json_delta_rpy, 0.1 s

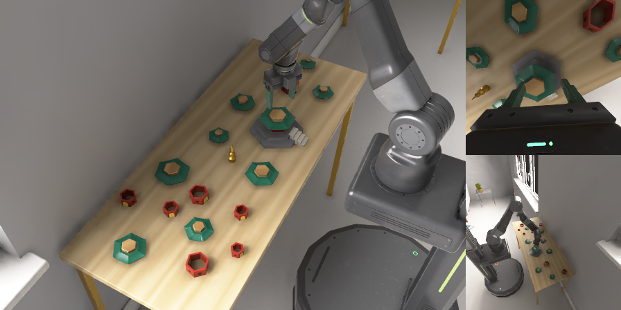R 475 -146 812, 0 0 -100, -50 -87 0, 75. Base. Camera 59 966 1852, 31 -60 -74, -89 -47 0

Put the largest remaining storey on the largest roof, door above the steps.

{"arm": {"position": {"x": 4.4, "y": -20.5, "z": -4.1}, "rotation": {"roll": 0.1, "pitch": 0.0, "yaw": 0.7}}}
